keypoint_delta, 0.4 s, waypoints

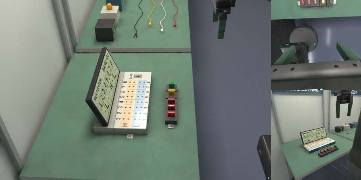R 249 559 994, 0 100 0, 4 0 100, 110. Base. Camera 947, -4 64 77, 100 7 0

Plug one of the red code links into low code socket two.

R502501505501499498501500498 B509494501
